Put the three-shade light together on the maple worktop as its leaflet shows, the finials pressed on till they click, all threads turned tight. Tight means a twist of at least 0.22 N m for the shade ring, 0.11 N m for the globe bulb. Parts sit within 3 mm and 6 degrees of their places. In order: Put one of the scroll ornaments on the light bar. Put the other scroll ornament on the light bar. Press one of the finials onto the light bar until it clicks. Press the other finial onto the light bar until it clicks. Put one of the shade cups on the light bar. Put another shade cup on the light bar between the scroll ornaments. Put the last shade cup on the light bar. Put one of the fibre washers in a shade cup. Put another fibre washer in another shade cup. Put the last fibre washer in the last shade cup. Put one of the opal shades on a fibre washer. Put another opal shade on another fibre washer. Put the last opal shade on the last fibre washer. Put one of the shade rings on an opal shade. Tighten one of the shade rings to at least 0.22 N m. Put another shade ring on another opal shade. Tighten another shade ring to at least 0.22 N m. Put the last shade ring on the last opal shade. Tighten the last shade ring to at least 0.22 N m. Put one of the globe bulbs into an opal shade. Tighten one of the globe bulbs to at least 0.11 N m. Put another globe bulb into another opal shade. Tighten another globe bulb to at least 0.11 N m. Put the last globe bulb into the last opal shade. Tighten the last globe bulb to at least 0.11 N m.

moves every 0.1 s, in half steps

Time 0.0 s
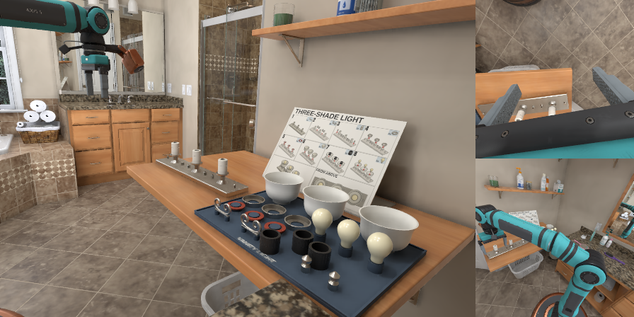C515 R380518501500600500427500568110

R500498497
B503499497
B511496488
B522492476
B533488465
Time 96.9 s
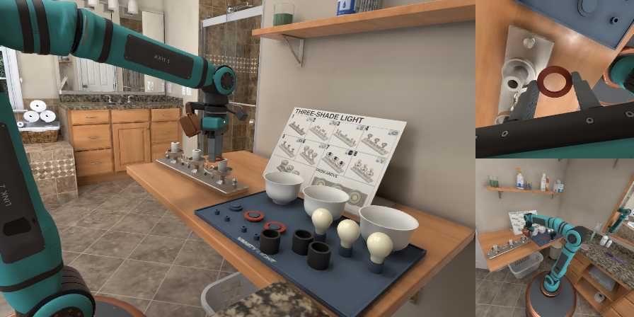C515 R482558466500600499475499403050

R426476614
R424488616
R424494616
R424498616
R424500616
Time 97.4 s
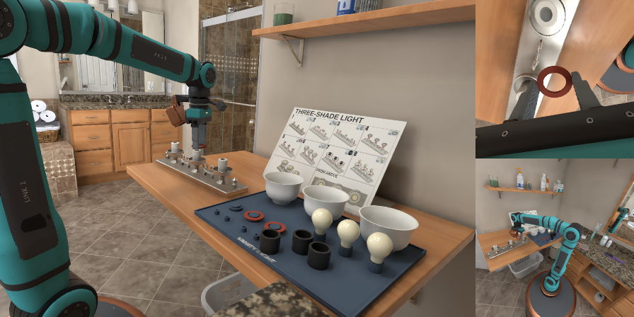C515 R467556491500600499475499403050

R424500616
R424500616
R424500616
R424502616
R426504614
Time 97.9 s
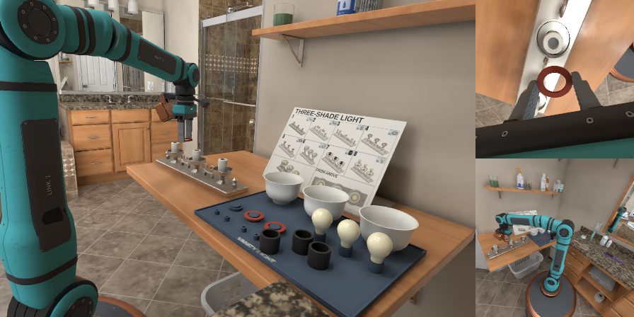C515 R451556517500600499475499403050

R427506609
R436510597
R448516579
R462520555
R476518535502500500500
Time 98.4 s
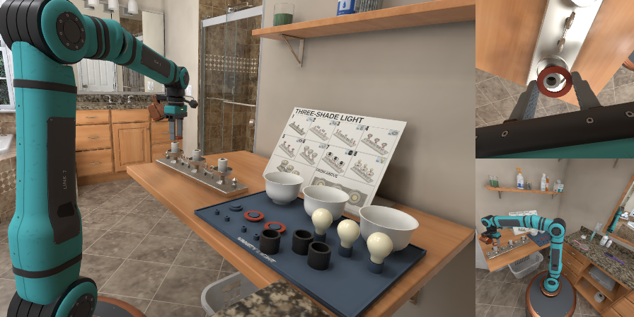C515 R439559535500600499475499403050

R486512518
hold
hold
hold
R500508498
R498518499
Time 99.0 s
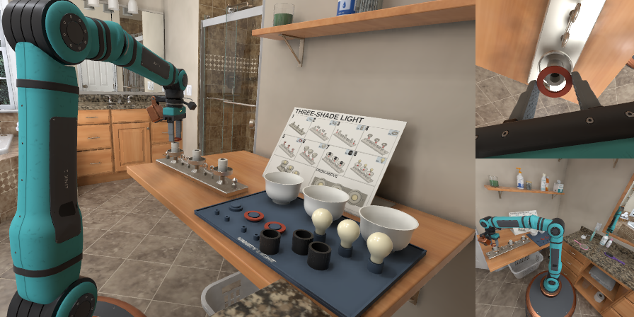C515 R438561536500600500475500403050

R498522499
R498518499
R500510498
hold
hold
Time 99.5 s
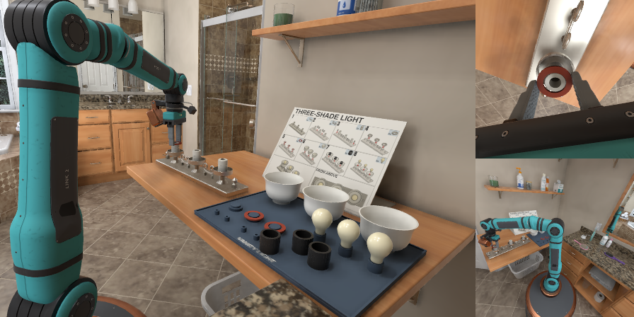C515 R438565537500600500475500403050

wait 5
R499496496
hold
hold
R500514498
R500530498
R500536498
R498528499
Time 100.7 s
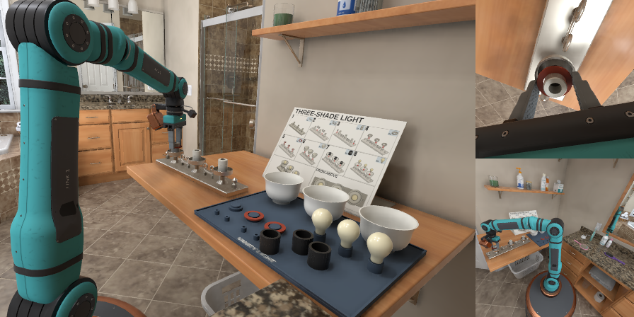C515 R438569536500600500475500403050

R497514497
hold
hold
hold
R500498498500500500511
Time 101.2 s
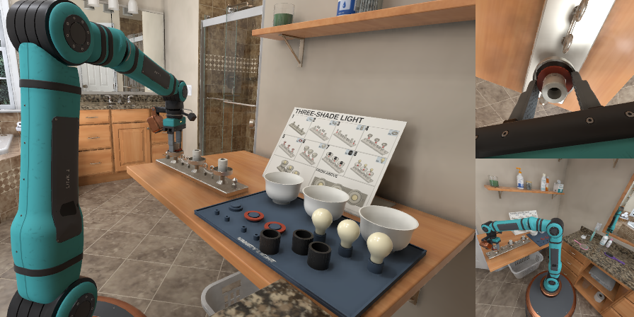C515 R438571536500600500475500403050

hold
hold
hold
R500494498
R499478496
R502456493
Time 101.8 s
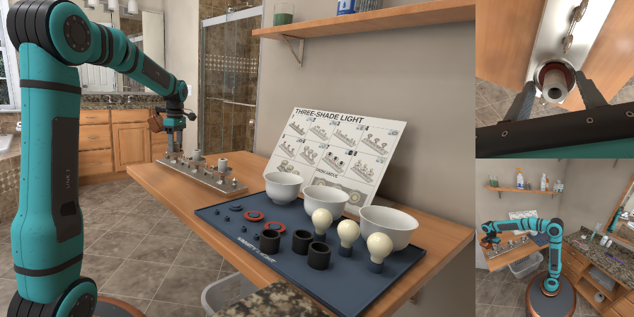C515 R438570536500600500475500403061

R510430481
R519414468
R532416448
R544432429
R557456409
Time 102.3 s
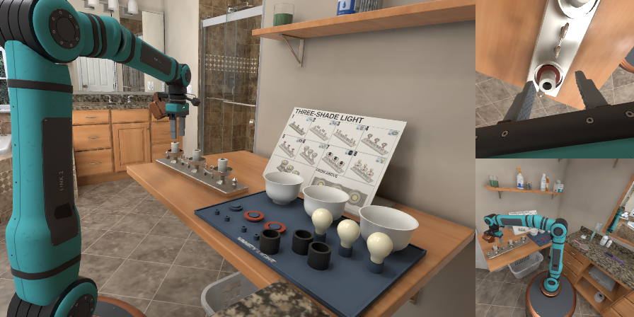C515 R443555529500600500475500403061

R566474395
R571488387
R572494385
R572496385500498500500
R572496385
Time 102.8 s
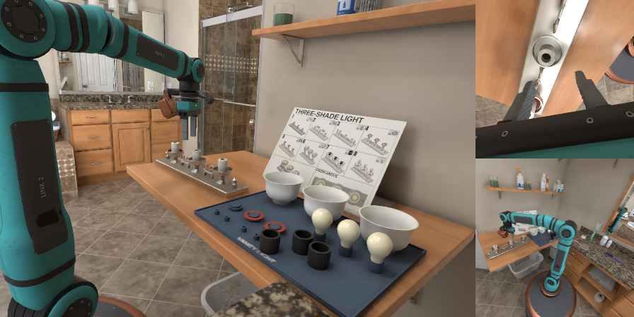C515 R458552506499600501476500403061

R572498385
R573498385
R575500385
R575500383
R575502383
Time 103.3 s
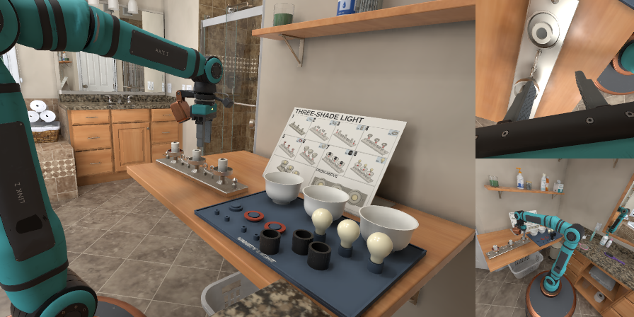C515 R474552481499600501476501403061

R573504384
R573514386
R571522386
R572530388497498497500
R572534388
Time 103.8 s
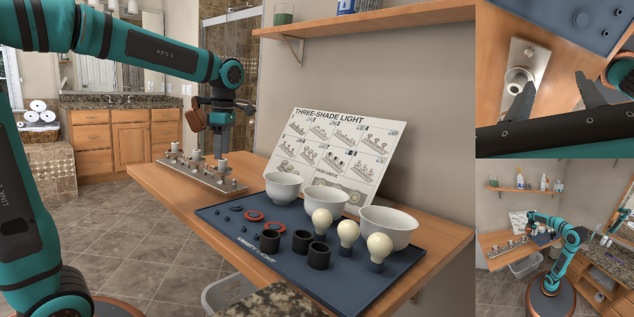C515 R490555457499600501477501403061

R572536390
R571536391
R569538392
R566536396
R557536409
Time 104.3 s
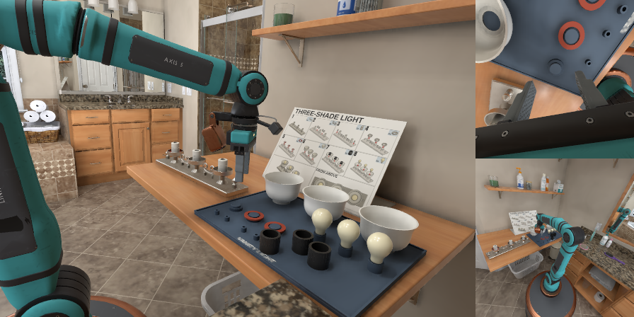C515 R506563433500600501477501403061

R546534426
R533530447
R521524466
R510514483
hold
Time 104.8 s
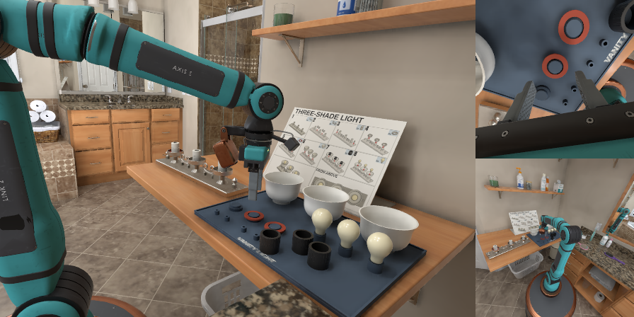C515 R513570422500600500477500403061

R500500498500500500500
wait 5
R498498500
hold
hold
R498516500
R498532500
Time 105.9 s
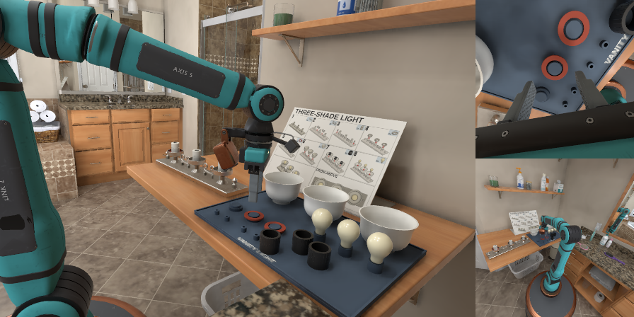C515 R513571422500600500477500403061

R498550500
R498556500
R498554500
R498546500
R498532499
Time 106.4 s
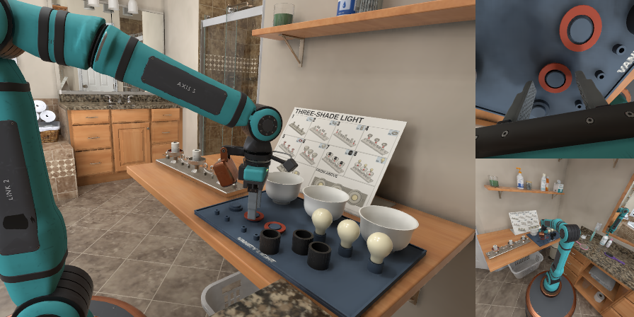C515 R513583423500600500477500403061

R500520498
R498510499
hold
R498500500
hold
R500498500500500500460
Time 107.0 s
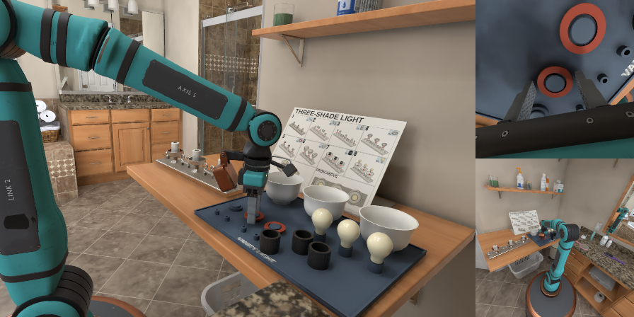C515 R513585423500600500477500403061

R498498499500500500460
R498498499500500500460
R498498499500500500490
R500498500500500500490
R500498500500500500490
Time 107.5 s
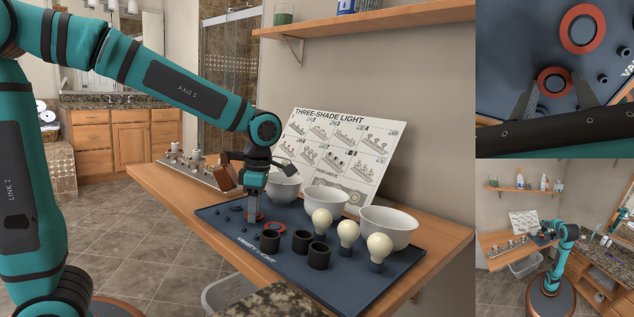C515 R513585422500600500477500403051

hold
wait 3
R496478501
R495460503
R489440515
R482434529
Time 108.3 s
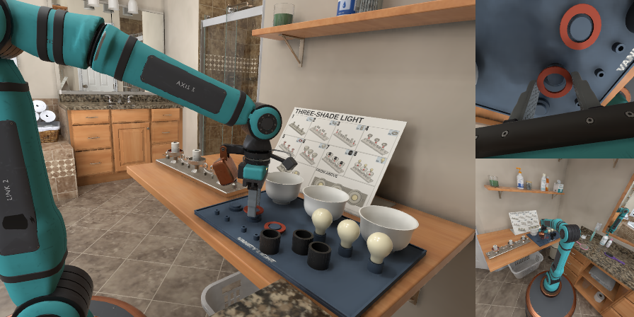C515 R512580423500600500477500403051

R468434555
R455442578
R444448595
R438452603
R437454607
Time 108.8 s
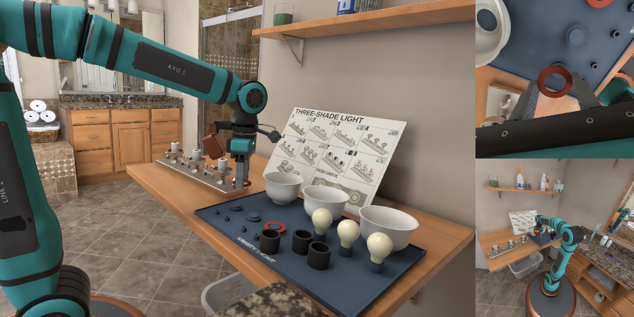C515 R503567440500600499477499403051

R437454607
R437454609502498500500
R435456608
R435462609
R435472611
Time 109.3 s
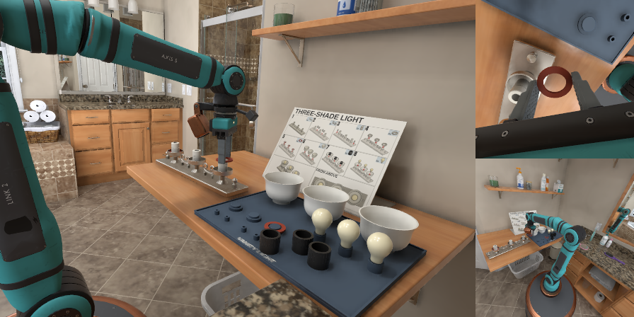C515 R490558463501600499478499402051

R435482613
R433492614
R433496614
R431500614
R435504611
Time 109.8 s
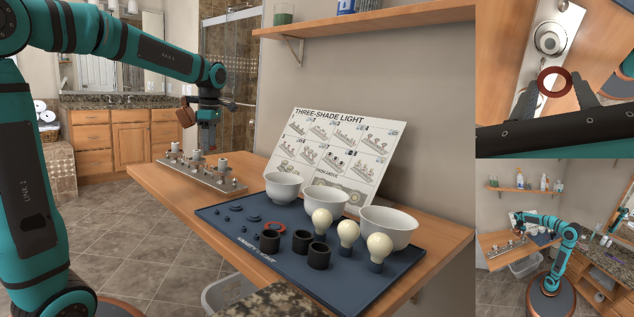C515 R476556488501600499478499402051

R438506606
R447512592
R456516576
R469520552
R479518533
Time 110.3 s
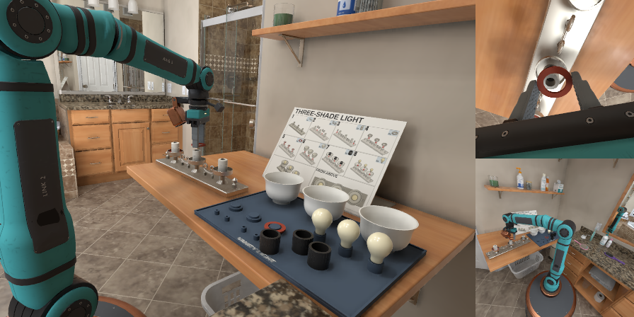C515 R465559507500600499478500402051

R487510515
hold
hold
R500498498
hold
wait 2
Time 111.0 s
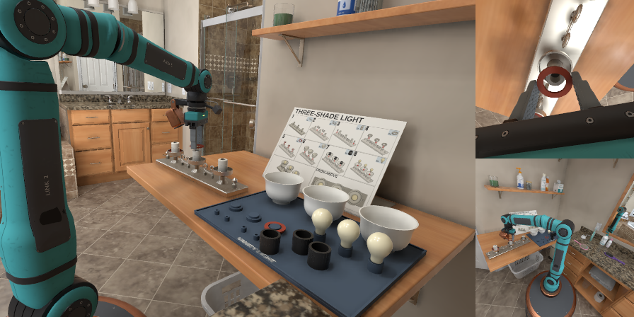C515 R464561509500600500478500402051

hold
R499496496
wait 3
R500510498
R499520496
R499524496
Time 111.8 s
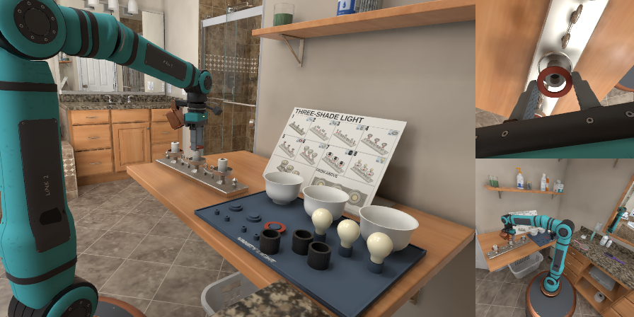C515 R464562509500600500478500402051

R499518496
R500508498
hold
hold
hold
R498514498
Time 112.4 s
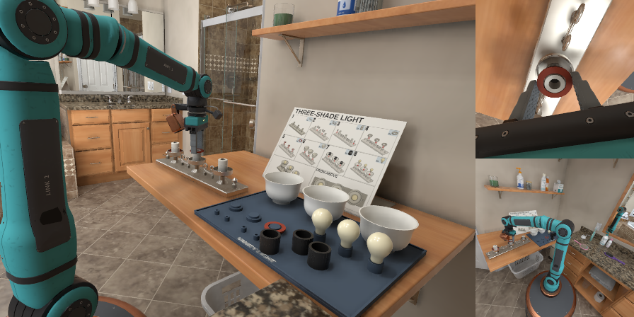C515 R464565509500600500478500402051

R498530498
R500536498
R499528496
hold
R497504497
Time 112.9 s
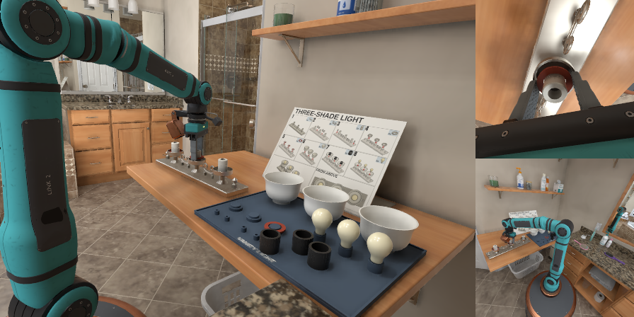C515 R464571509500600500478500402051

hold
hold
R500498498
R500498498500500500511
hold
hold
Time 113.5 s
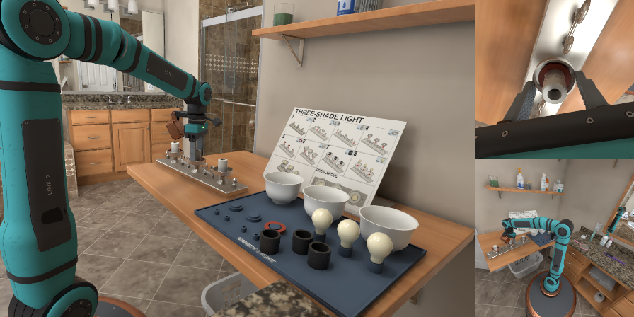C515 R464571509500600500478500402062

hold
R500494498
R499476496
R502454491
R508428482
R517412467
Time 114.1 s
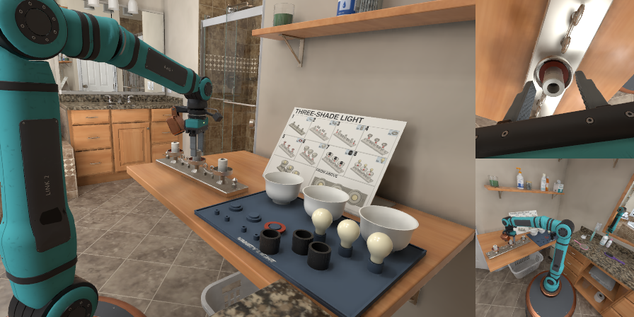C515 R464565508500600500478500402062

R532418444
R544434422500498500500
R558458401
R566478389
R570490380
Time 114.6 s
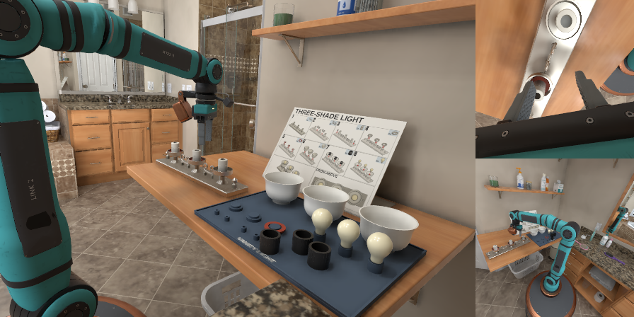C515 R474552491500600501479500402062

R570496379
R570498379
R570504379
R572512378498498498500
R573518380
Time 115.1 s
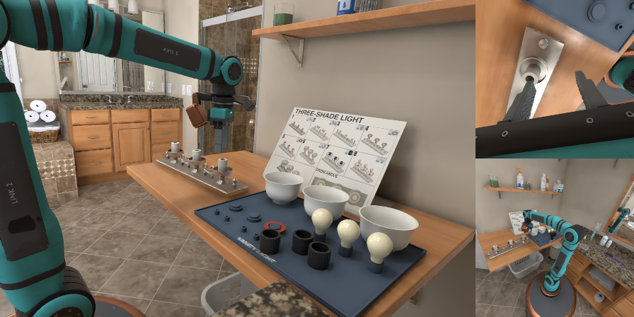C515 R490553465499600501479501402062

R571524381
R570528382
R570530382
R570532382
R570532382
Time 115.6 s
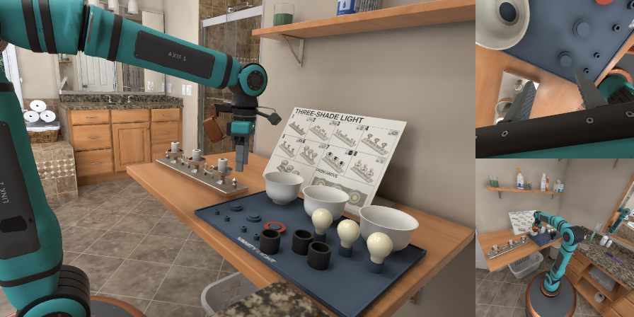C515 R505559440500600501480501402062

R570532382498498498500
R568530384
R567530387
R558530401
R547530418
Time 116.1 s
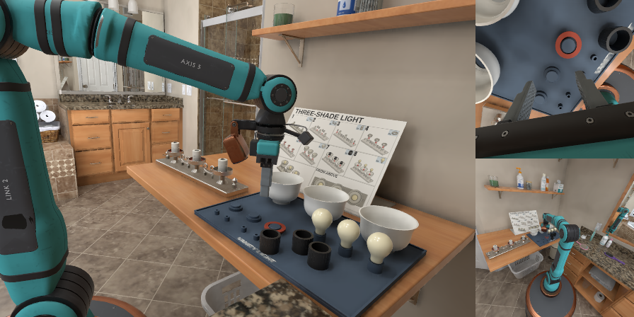C515 R520565416500600501481500402062

R534526443
R521522461
R510514480
hold
hold
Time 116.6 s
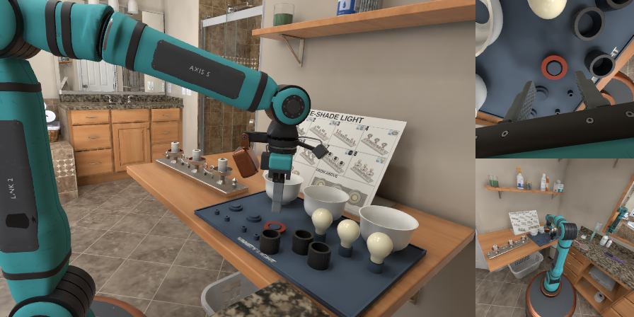C515 R525570408500600500481500402062

R500500500500500500500
hold
R498502500
R498514500
R498532500
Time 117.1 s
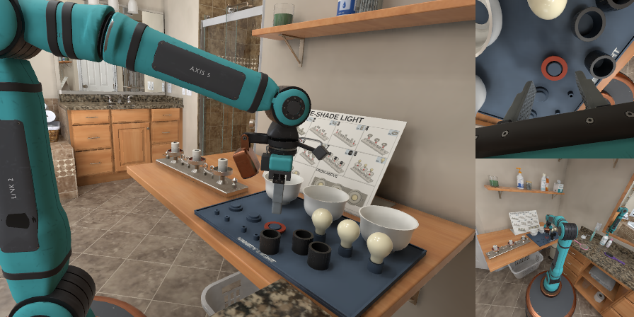C515 R525571408500600500481500402062

R498548500
R498556500
R498552500
R498546500
R498532500
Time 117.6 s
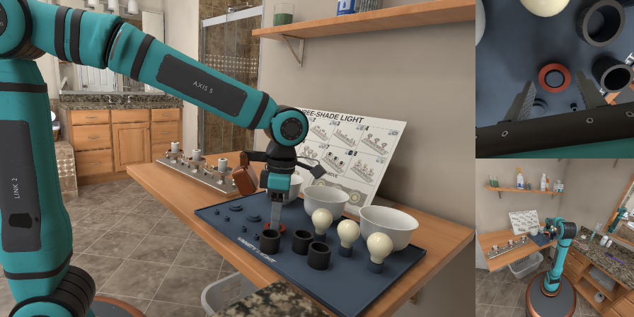C515 R525582408500600500481500402062

R498522498
R498510498
hold
hold
R498498500500500500460
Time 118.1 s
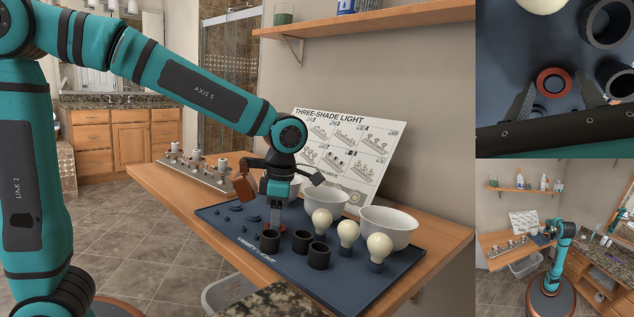C515 R525585408500600500481500402062

R498498500500500500460
R498498500500500500460
R498498500500500500490
R498498500500500500490
R500498500500500500490
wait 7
R496498501
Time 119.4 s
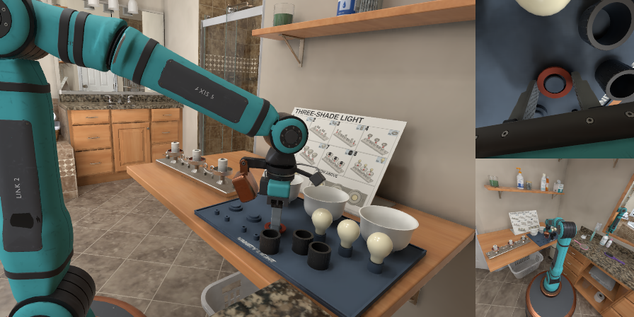C515 R525585408500600500481500402051

hold
hold
hold
R496480503
R495458505
R489440518
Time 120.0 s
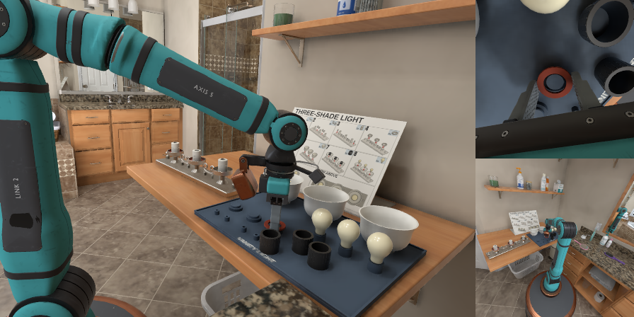C515 R525582408500600500481500402051

R482434534500498500500
R468442563
R456448588
R447458606502498500500
R444462614502498500500
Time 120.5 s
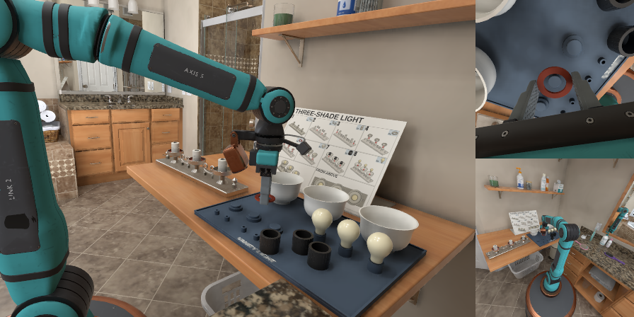C515 R518570422500600499482499402051

R440462617
R440462619502498500500
R440462618
R440464618502498502500
R439464618502498502500
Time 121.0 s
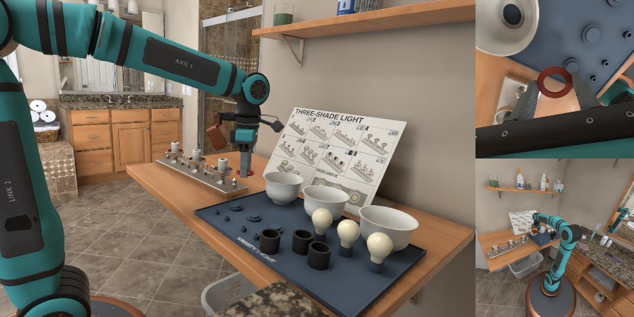C515 R505563448501600499483499401051

R440464620
R441470618502496502500
R444480615
R449496599
R458508583
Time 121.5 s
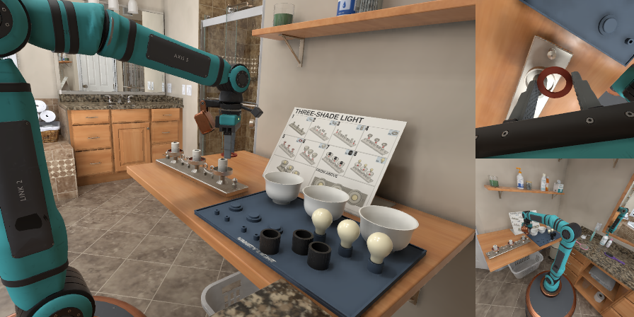C515 R493557472500600500485500401051

R469516559
R480516540
R489512518
R495504507
hold
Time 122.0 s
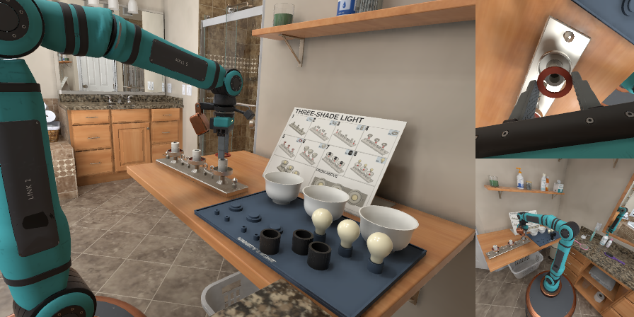C515 R489560481500600500485500401051

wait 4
R499498496
hold
hold
R500496498
hold
hold
R498510498
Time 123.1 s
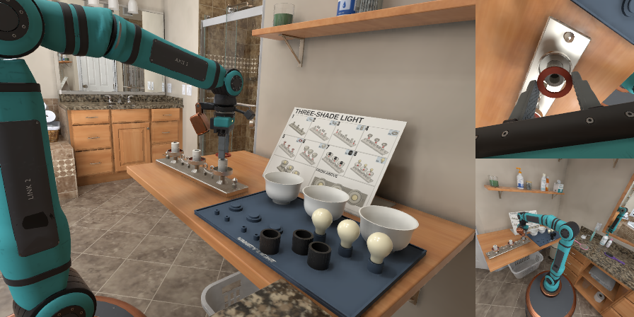C515 R489560481500600500485500401051

R498520498
R498524500
R500518498
R498510498
hold
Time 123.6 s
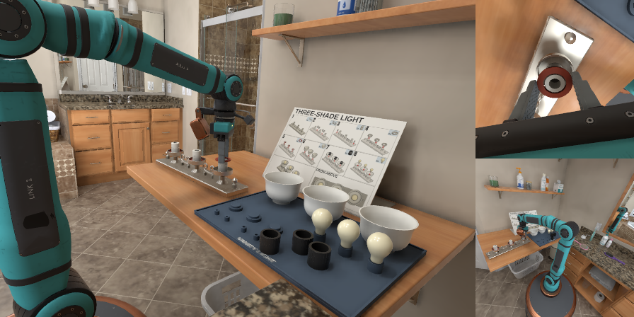C515 R489565481500600500485500401051

hold
hold
R500514498
R500530498
R500536498
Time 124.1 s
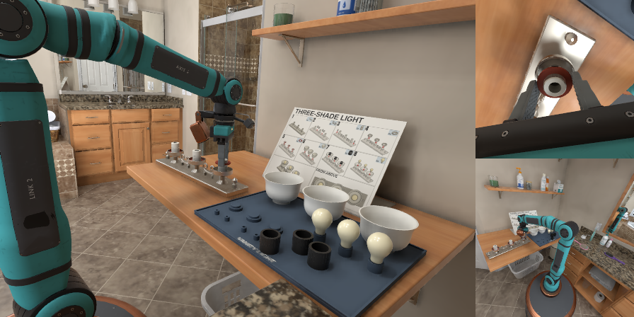C515 R489568481500600500485500401051

R500528498
R498514498
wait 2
R500498498
hold
R500498498500500500510
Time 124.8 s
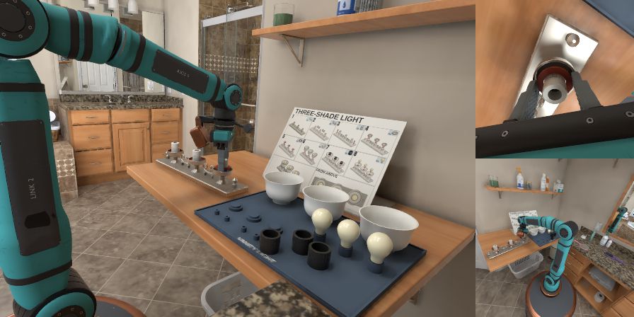C515 R489571481500600500485500401051

hold
hold
hold
R498496498
R502482498
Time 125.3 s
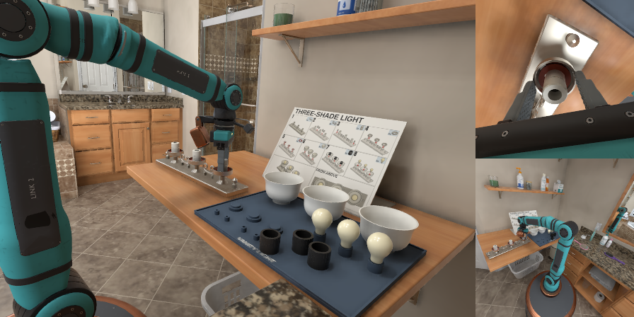C515 R489571481500600500485500401061

R507464493
R520446485
R535438476
R557446465
R578462454
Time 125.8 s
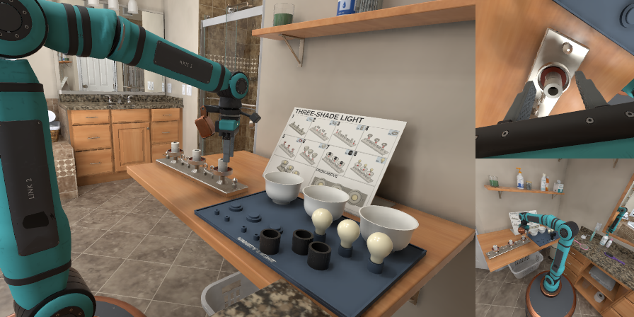C515 R495561478499600501485500401061

R593478443
R600488438
R604494436
R606498435
R602498438
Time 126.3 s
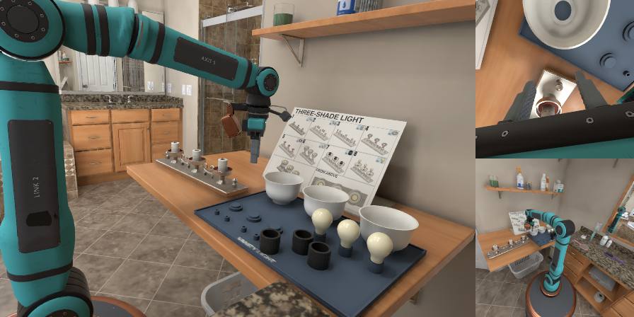C515 R517559465499600501485501401061

R594500441
R581502449
R566508458
R548510470
R529510479
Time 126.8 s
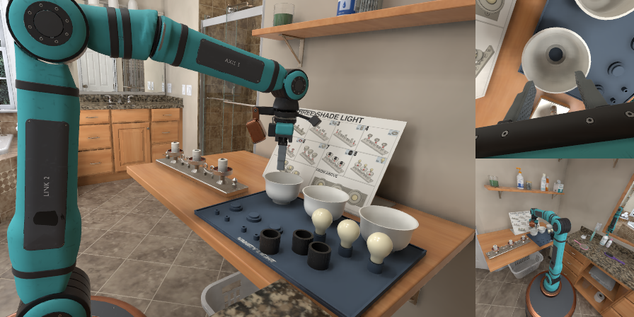C515 R534560455499600501485501401061

R514506488
hold
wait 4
R498498500
hold
R498498500
